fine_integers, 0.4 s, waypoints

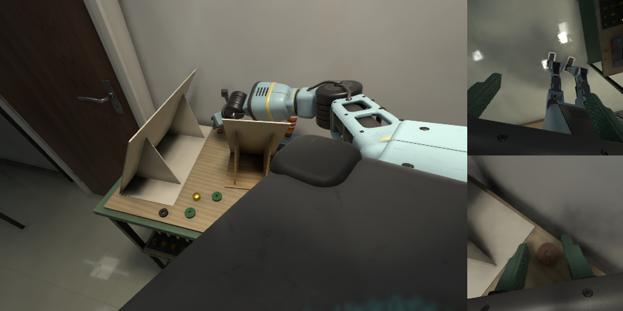R 636 -509 51, 62 -13 -78, -20 -98 1, 43. L 260 240 388, 0 0 -100, 0 -100 0, 110. Base. Head -46 46. Camera 114 -58 557, 49 -50 -71, -72 -70 0
63644,-50854,5060,28810,-2830,10231,4253,25995,23952,38843,-31413,10,-10,11000,0,0,0,-8001,7950

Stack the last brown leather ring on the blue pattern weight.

63689,-50882,2758,28808,-2826,10225,4253,26001,23982,38842,-31414,9,-6,11000,-1,4,0,-8000,7950
